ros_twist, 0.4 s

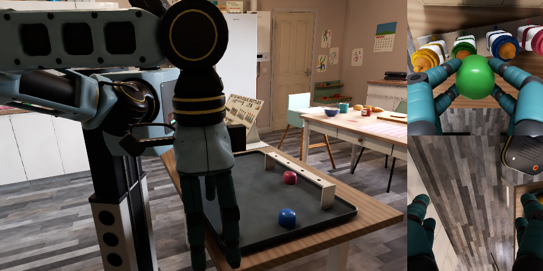R 291 -448 294, 0 0 -100, -34 94 0, 112, tips 19 -66 131, 19 66 131, -19 66 131, -19 -66 131. L 59 761 203, 1 -2 -100, 51 -86 2, 31, tips 20 23 130, 19 -24 131, -19 -24 130, -19 24 130. Base. Camera 348 -717 492, -19 94 -29, 98 18 -5

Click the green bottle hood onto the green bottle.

right_twist: {linear: {x: 0.001, y: 0.001, z: 0.000}, angular: {x: 0.00, y: 0.00, z: 0.00}}
right_gripper: {position: 0.112}
right_thumb: {thumb_x: 0.000, thumb_y: 0.000, thumb_z: 0.000}
right_index: {index_x: 0.000, index_y: 0.000, index_z: 0.000}
right_middle: {middle_x: 0.000, middle_y: 0.000, middle_z: 0.000}
right_ring: {ring_x: 0.000, ring_y: 0.000, ring_z: 0.000}
left_twist: {linear: {x: -0.008, y: 0.015, z: -0.043}, angular: {x: -0.01, y: 0.01, z: 0.05}}
left_gripper: {position: 0.016}
left_thumb: {thumb_x: 0.000, thumb_y: 0.000, thumb_z: 0.000}
left_index: {index_x: 0.000, index_y: 0.000, index_z: 0.000}
left_middle: {middle_x: 0.000, middle_y: 0.000, middle_z: 0.000}
left_ring: {ring_x: 0.000, ring_y: 0.000, ring_z: 0.000}
cmd_vel: {linear: {x: 0.000, y: 0.000}, angular: {z: 0.000}}
